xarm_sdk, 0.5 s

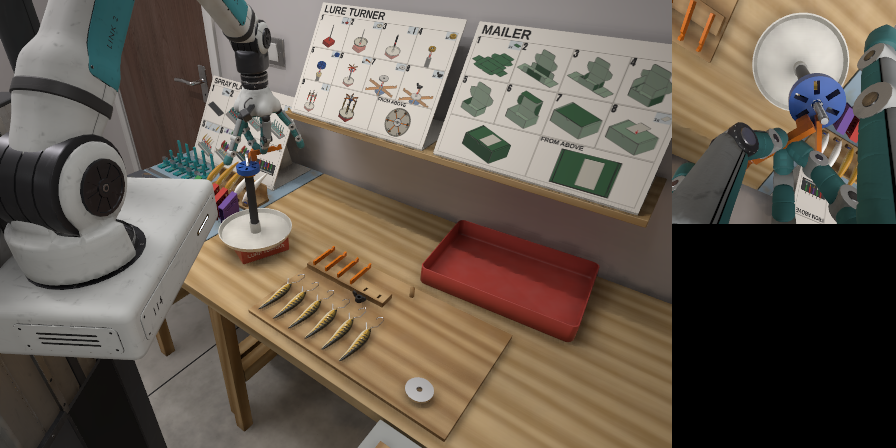R 168 556 1098, 0 0 -100, -56 83 0, 2, tips 0 -8 146, 96 -31 142, 6 7 146, -6 7 147, -89 -29 145. Base. Camera 420 -452 1561, -6 83 -56, 100 7 -1
arm.set_servo_cartesian([168.5, 555.8, 1097.7, 179.8, 0.1, -145.8])
arm.set_gripper_position(11)
arm.move_thumb(0.0, -8.4, 145.7)
arm.move_index(96.4, -31.2, 142.3)
arm.move_middle(6.3, 7.3, 146.3)
arm.move_ring(-5.6, 7.0, 147.0)
arm.move_little(-89.2, -29.1, 145.2)
base.move(0.0, 0.0, 0.0)

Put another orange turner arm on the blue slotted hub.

arm.set_servo_cartesian([168.9, 555.0, 1089.7, 178.3, -0.9, -144.1])
arm.set_gripper_position(0)
arm.move_thumb(0.0, 6.2, 136.7)
arm.move_index(99.9, -32.2, 139.8)
arm.move_middle(-2.6, -4.4, 137.2)
arm.move_ring(3.5, -4.8, 137.5)
arm.move_little(-88.9, -29.1, 145.4)
base.move(0.2, 0.1, 0.0)
